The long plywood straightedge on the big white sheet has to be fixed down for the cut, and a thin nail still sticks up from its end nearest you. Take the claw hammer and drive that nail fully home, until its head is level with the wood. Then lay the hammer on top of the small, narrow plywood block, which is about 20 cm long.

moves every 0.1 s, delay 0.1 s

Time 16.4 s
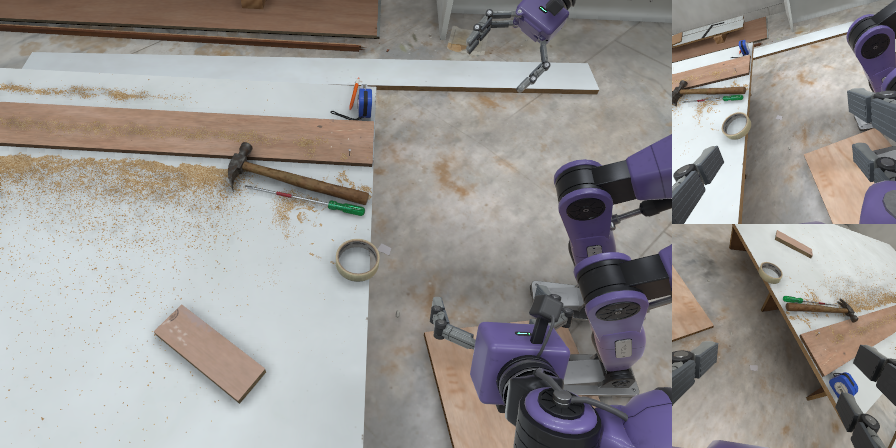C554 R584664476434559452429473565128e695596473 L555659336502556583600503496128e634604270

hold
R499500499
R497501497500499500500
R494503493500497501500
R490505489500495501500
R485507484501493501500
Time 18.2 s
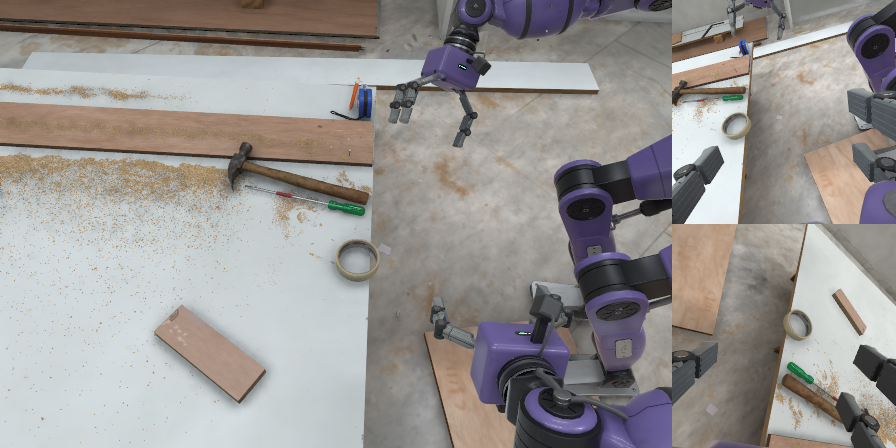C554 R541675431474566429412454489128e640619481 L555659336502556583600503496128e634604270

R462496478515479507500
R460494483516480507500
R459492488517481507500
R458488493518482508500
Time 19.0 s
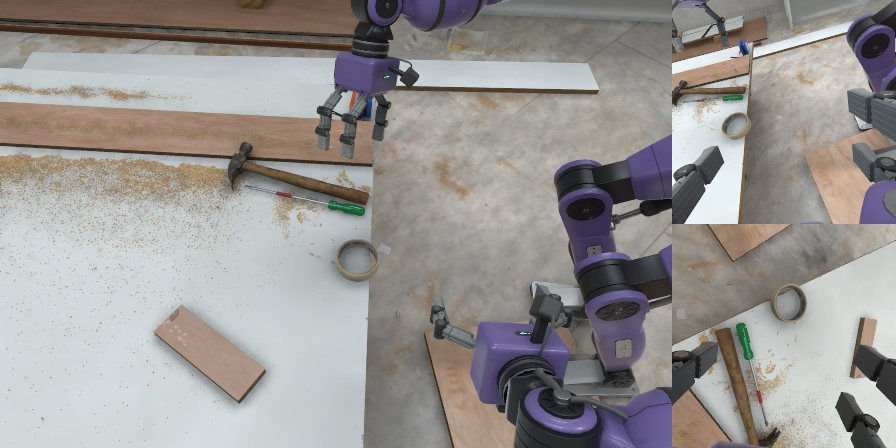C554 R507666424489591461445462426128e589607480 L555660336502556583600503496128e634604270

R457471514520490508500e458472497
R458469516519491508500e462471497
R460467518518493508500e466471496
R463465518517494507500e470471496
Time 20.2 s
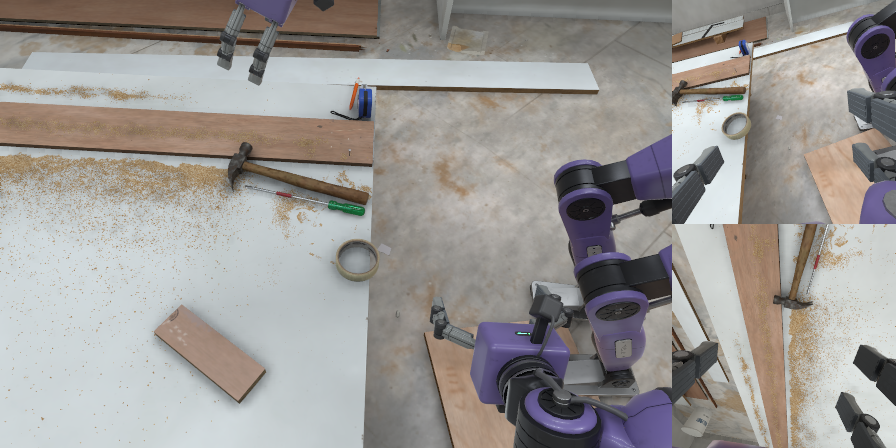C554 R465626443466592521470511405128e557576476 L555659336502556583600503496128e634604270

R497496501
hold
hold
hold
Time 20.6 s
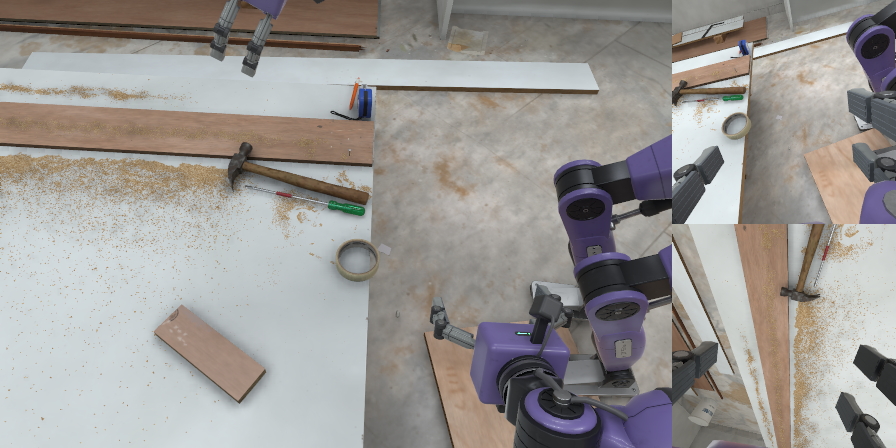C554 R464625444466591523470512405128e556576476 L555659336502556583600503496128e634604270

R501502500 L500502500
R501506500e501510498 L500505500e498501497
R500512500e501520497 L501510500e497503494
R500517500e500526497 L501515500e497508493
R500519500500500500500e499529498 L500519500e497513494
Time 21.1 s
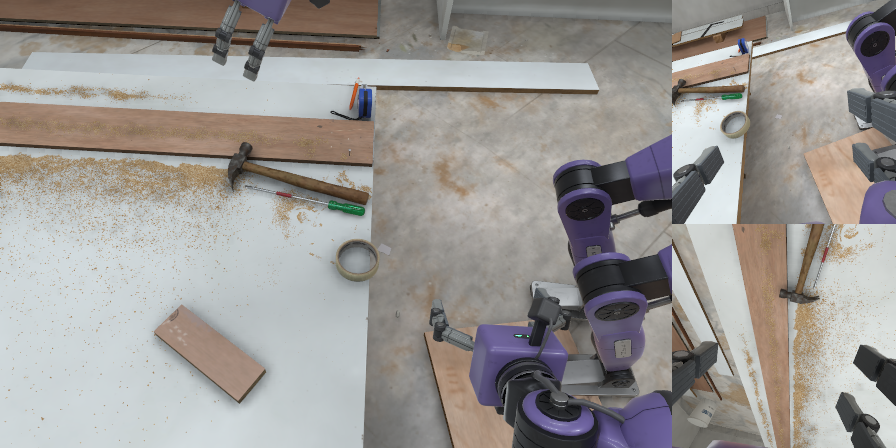C554 R465629444466591522470512405128e556583475 L555663336502556583600502496128e633606268

R500523500e499532498 L500523500e496516495
R500528500e500533498 L500526500500500499500e496518497
R499526500e499531498 L500525500e497518498
R499522500500500500500e498528499 L500522500e498517497
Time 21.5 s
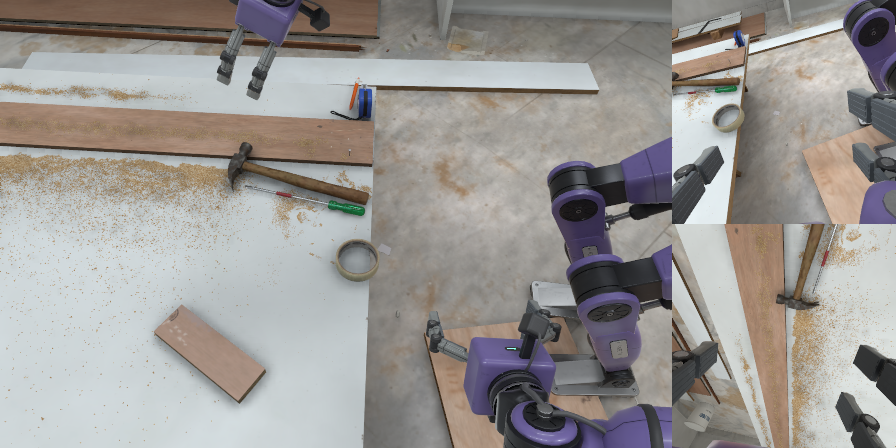C554 R465640444466591522470512405128e556597474 L555674336503556583600501496128e631613267

R500520500e498527500 L500520500e498516496
R500519500e497527501 L500519500e499516496
R500520500e497528501 L500520500e499517496
R500521501e497529501 L500521500e499518497
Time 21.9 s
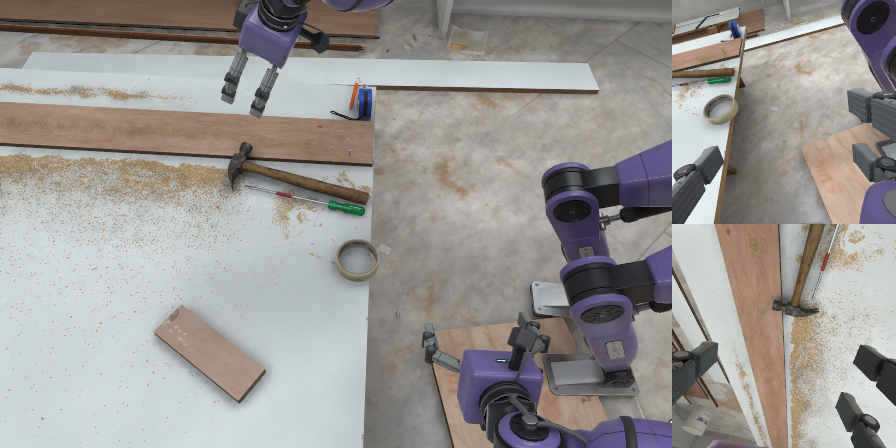C554 R465650444466591522470512405128e555610475 L555684336503556583600501496128e630621265

R500520501e497528501 L500519500e499518497
R499520500e496528500 L500520500e498517497
R500519500e496527500 L499520500e498517497
R500520499e497527500 L500520500e498517497
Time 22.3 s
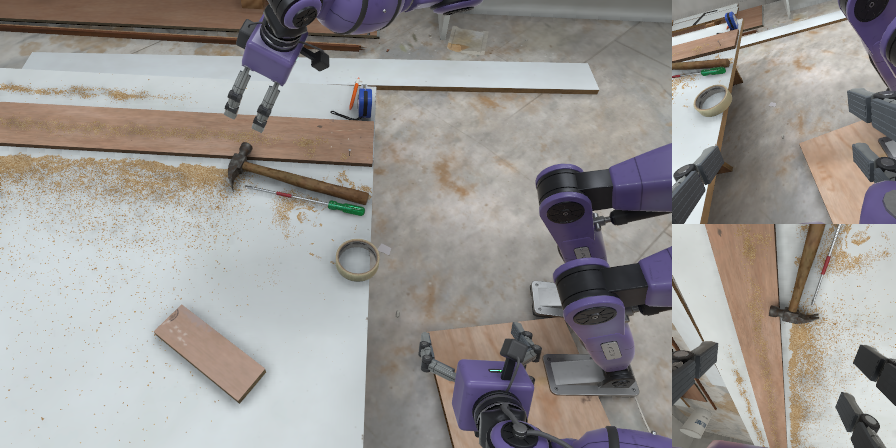C554 R465659444466591522470512405128e554622475 L555693336503556583600501496128e629629264

R500519500e496526500 L500519499e499517497
R500519500e497527500 L500519499e499517498
R499518501e497526500 L499518500e499516497
R500518500e497525500 L499518501e498516498
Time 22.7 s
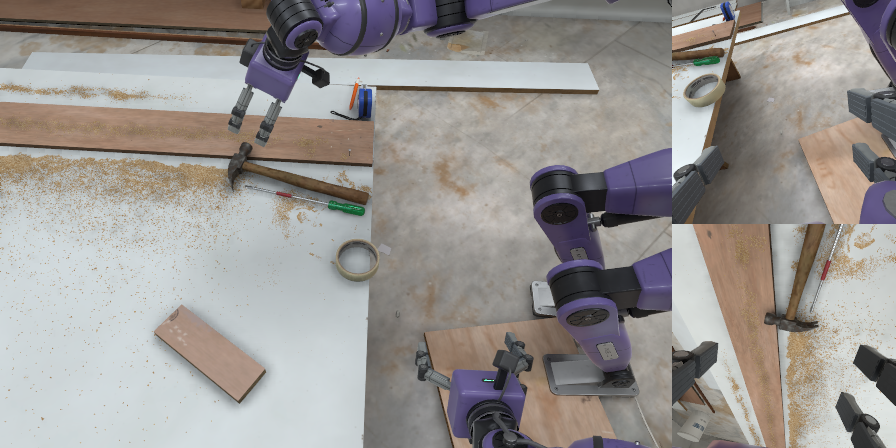C554 R464667444466591522470512405128e553634475 L555701336503556583600501496128e629636263

R500518499e497525500 L500519500e498516498
R500519500e497526499 L500519500e499516498
R500519500e498526499 L499519500500500501500e499516499
R500518500e498524499 L499518500e499515499
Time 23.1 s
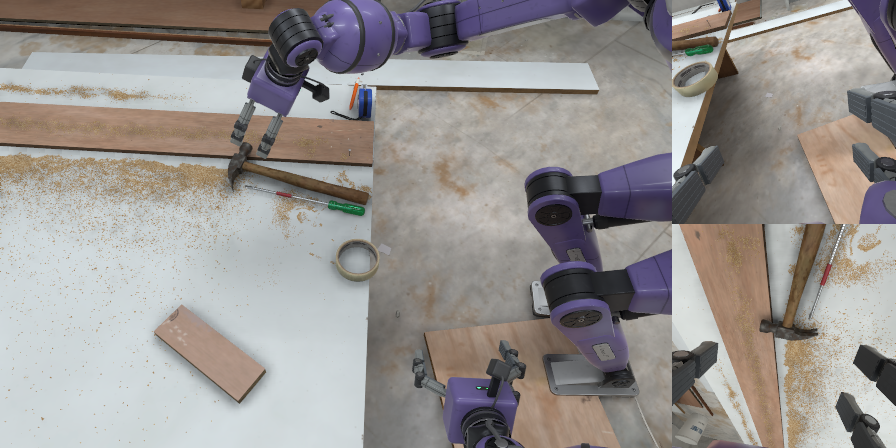C554 R464675444466591522470512405128e552645475 L555709336503556583600502496128e628643262

R500517500e499523498 L500519500e498515499
R500518500e500523497 L500519500e498514500
R500517500e501522497 L500517500e498513499
R500513500e500519497 L500514500e499511498
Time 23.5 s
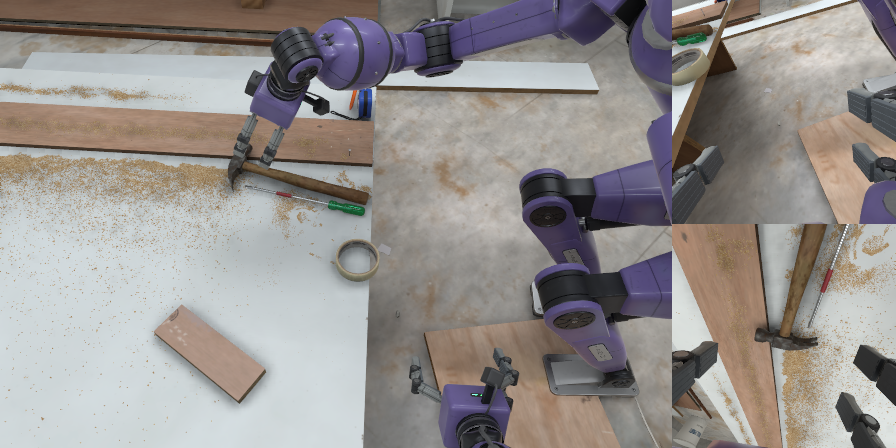C554 R465683444466591522470512405128e552656474 L555717336502556583600502496128e627650262

R500509500e501514496 L500510500e499506499
R500505500e502509495 L500505500e499502499
Le499499499
hold
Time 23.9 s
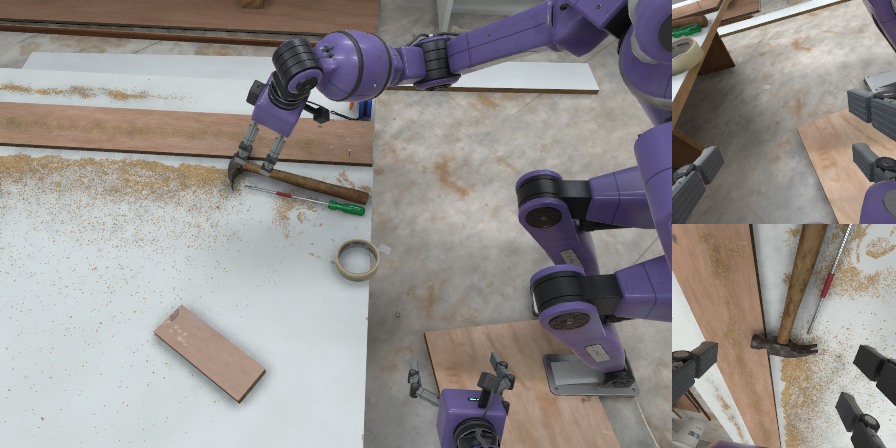C554 R465686444466591522470512405128e552660472 L555721336502556583600502496128e626651261

R500500500500500501500
hold
R500501500500500500460
R498504500501501497460
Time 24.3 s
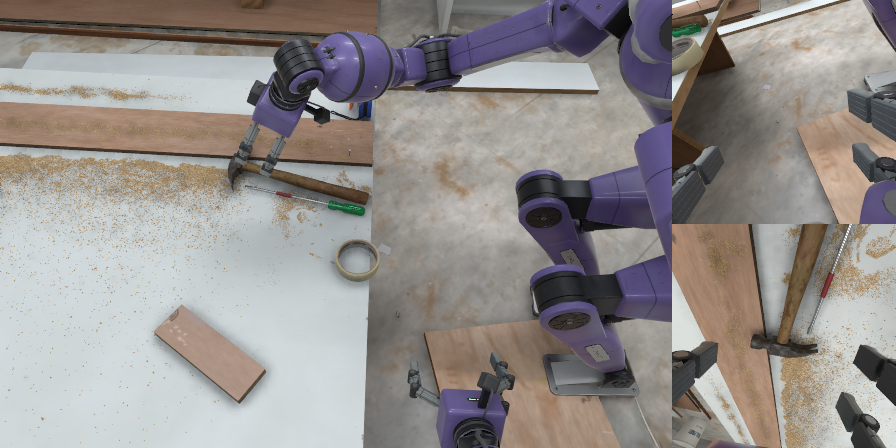C554 R465686444465591522470512405128e552660473 L555721336502556583600502496128e626651261

R496507499502502493460
R493510499503503490500
R492512500503503488460
R492513500503503488460
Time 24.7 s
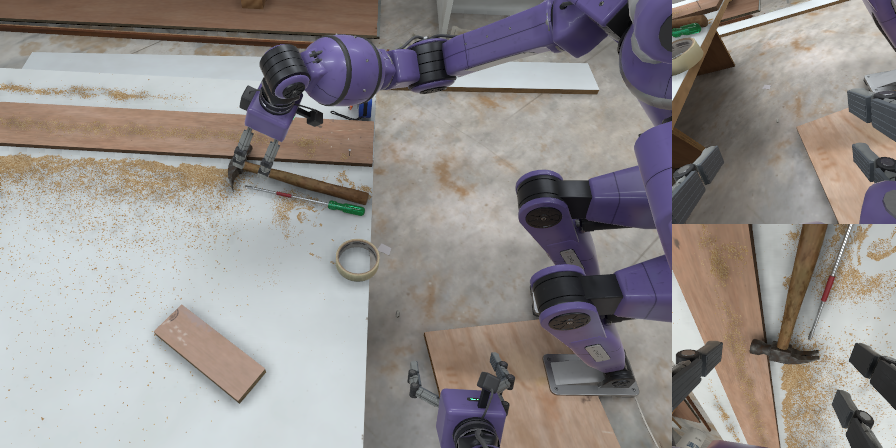C554 R462690444477594526469519407106e545656466 L555721336502556583600502496128e626651261

R492513500503503488460
R492513499503503488460
R492514499503503488460
R494517501502502490460
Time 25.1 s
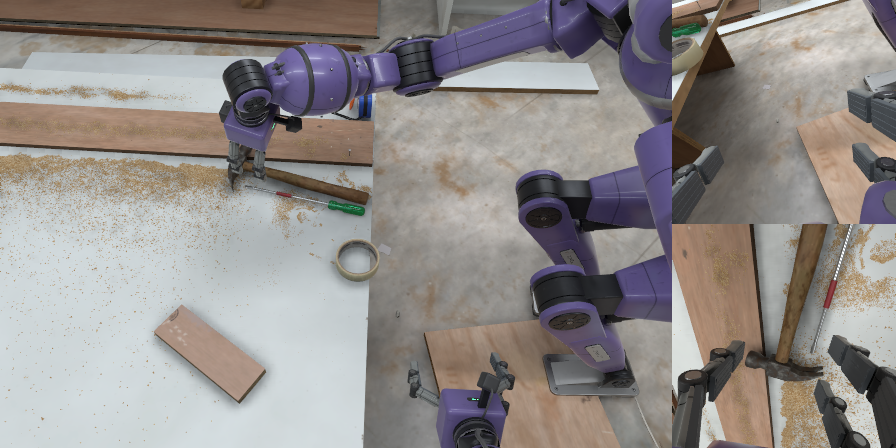C554 R459696444497595532469529410073e536649455 L555721336502556583600502496128e626651261

R496520504502502493471
R499522507501501497500
R501523507
R501520507
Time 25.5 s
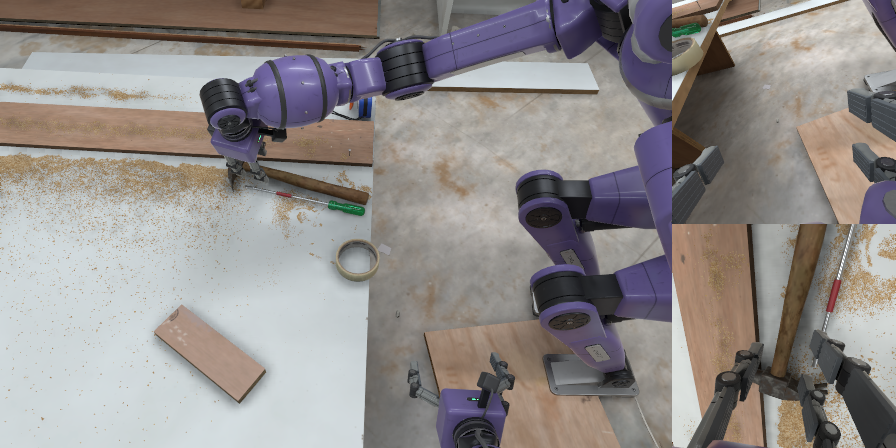C554 R458705446507594534470534411048e534647450 L555721336502556583600502496128e626651261

R501514505500500500500
R501507503
R500503501
hold
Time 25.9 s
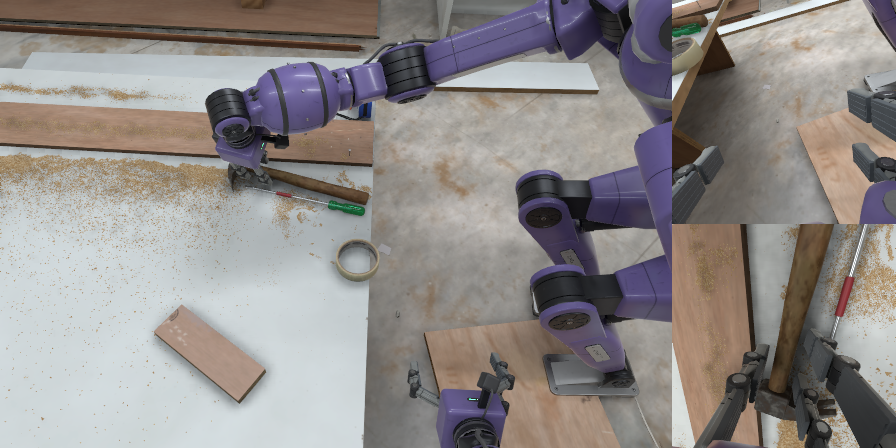C554 R458710448508594534470534411035e534648450 L555721336502556583600502496128e626651261

hold
hold
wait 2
R501503501
R501505501
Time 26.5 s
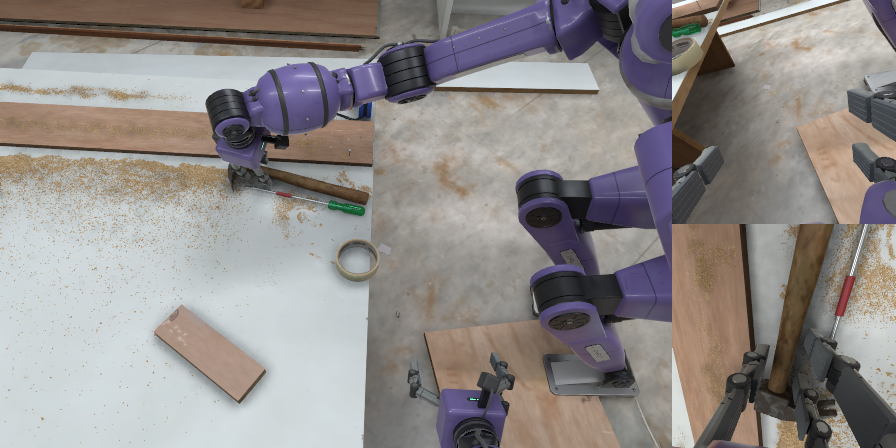C554 R458711448507594534470534411035e534648450 L555721336502556583600502496128e626651261

R501506502
R500505501
R501507502
R500500500
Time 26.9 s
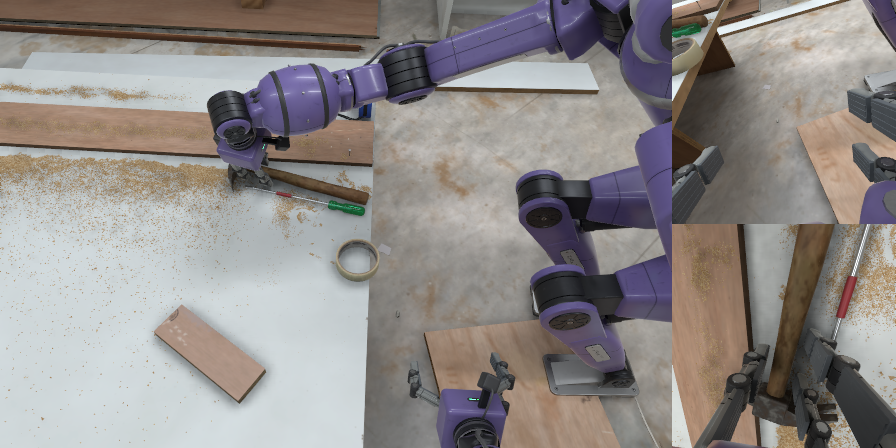C554 R458712448507594533470533411035e534649450 L555721336502556583600502496128e626651261

hold
hold
hold
hold
hold
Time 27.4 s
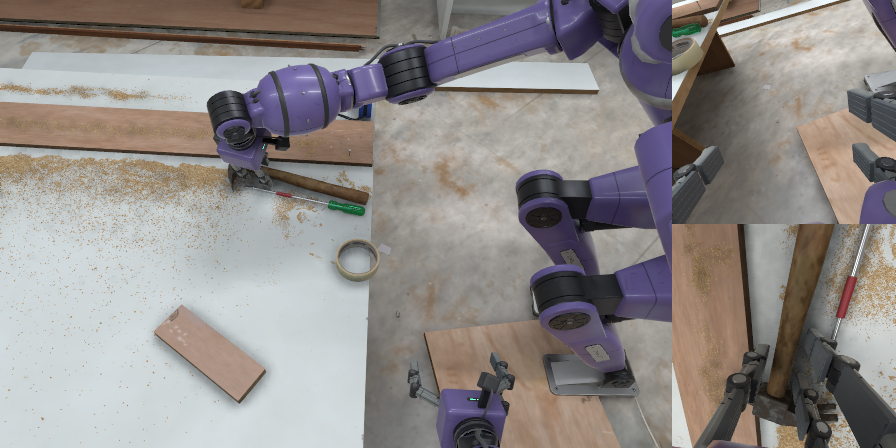C554 R458712448507594533470534411035e535649450 L555721336502556583600502496128e626651261

R499500501
R498500501
hold
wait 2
R500500500500500500465
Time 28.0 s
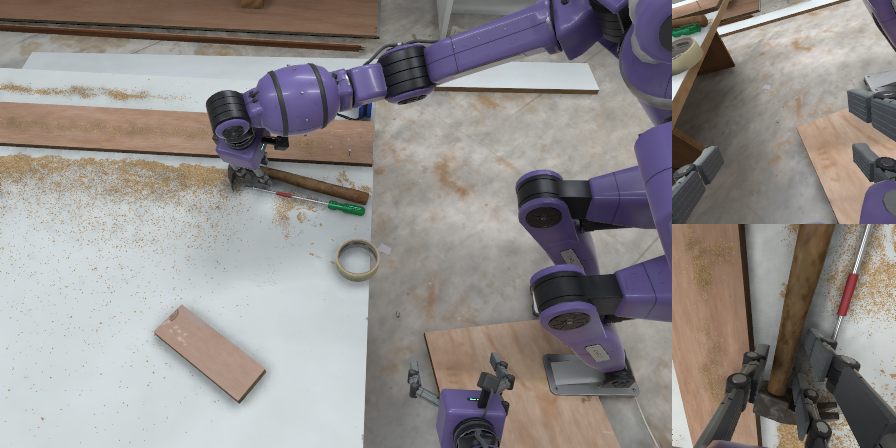C554 R458712448507594534470534411035e534648450 L555721336502556583600502496128e626651261

hold
hold
hold
hold
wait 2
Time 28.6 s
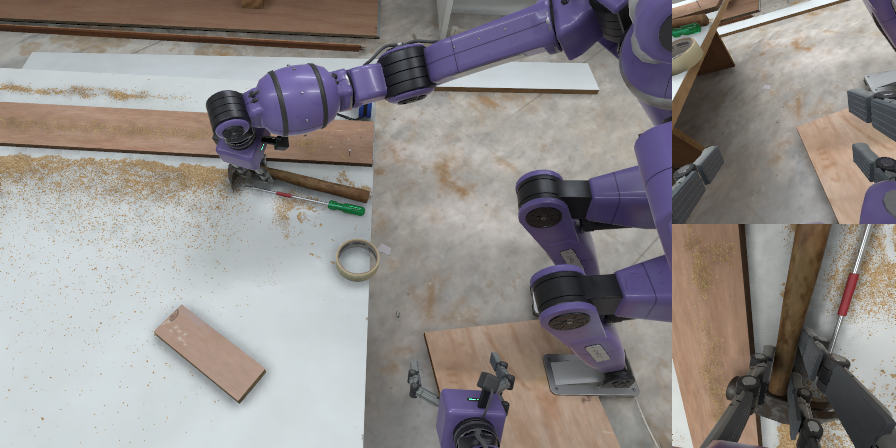C554 R458712448507594534470534411022e534648450 L555721336502556583600502496128e626651261

hold
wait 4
Re500498503
Re498493508
Re496487513
